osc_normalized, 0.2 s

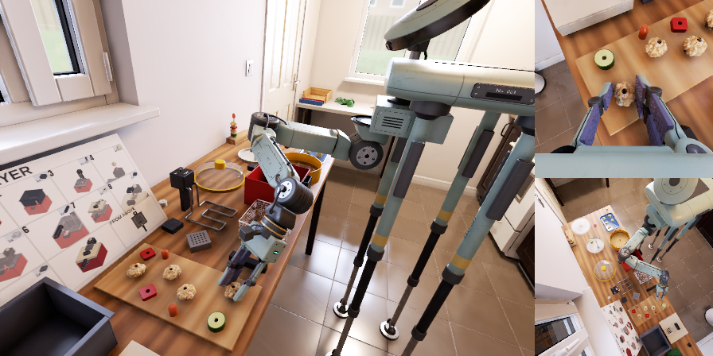R 433 567 42, 31 57 -76, 88 -48 0, 36. Base. Camera 248 925 546, 29 -83 -48, -93 -37 7

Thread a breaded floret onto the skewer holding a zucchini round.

[0.001, -0.004, 0.022, 0.000, 0.000, -0.007, 0.43, 0.000, 0.000, 0.000]
